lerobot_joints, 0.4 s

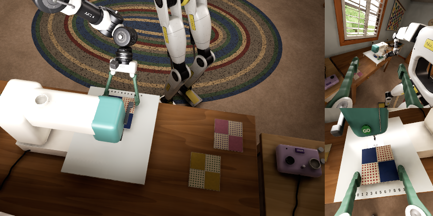R joints 17 78 -92 124 70 -59 -103, 226 -580 99, 47 -46 -75, -70 -71 0, 117. L joints 79 46 -40 110 -60 38 -109, 457 92 563, -19 -95 -26, -98 17 9, 124. Torso joints 545. Camera 749 -804 985, -38 33 -86, 60 80 4
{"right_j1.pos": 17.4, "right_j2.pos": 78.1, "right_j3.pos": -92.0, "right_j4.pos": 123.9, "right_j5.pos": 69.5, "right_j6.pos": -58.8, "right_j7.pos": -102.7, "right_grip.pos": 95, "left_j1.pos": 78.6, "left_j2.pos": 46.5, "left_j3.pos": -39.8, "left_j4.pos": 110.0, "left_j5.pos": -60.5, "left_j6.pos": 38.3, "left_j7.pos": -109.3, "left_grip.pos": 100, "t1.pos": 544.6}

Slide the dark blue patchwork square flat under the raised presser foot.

{"right_j1.pos": 21.3, "right_j2.pos": 82.7, "right_j3.pos": -89.0, "right_j4.pos": 120.7, "right_j5.pos": 49.1, "right_j6.pos": -58.3, "right_j7.pos": -85.3, "right_grip.pos": 87, "left_j1.pos": 78.6, "left_j2.pos": 46.5, "left_j3.pos": -39.8, "left_j4.pos": 110.0, "left_j5.pos": -60.5, "left_j6.pos": 38.2, "left_j7.pos": -109.3, "left_grip.pos": 100, "t1.pos": 544.6}
